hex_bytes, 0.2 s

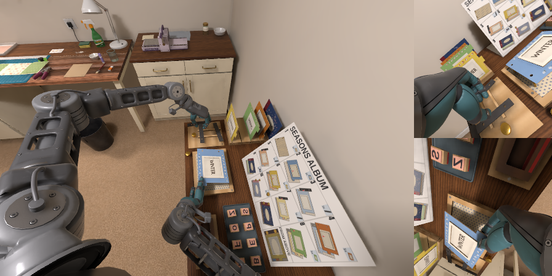R -22 633 234, 21 10 97, 6 99 -11, 0, tips 15 42 124, 20 54 125, 6 51 125, -10 43 56. L -32 608 510, 0 100 1, -100 0 4, 22, tips 15 -28 124, 24 -65 125, 6 -65 126, -10 -41 66. Base. Head 48 55. Camera 686, 0 82 58, 100 0 0

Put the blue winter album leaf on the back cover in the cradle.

7F78338058257D46EAFFF800800800800800800800800800800800800800800800800800800C4F800800800800800800800800800800800800800800800800800
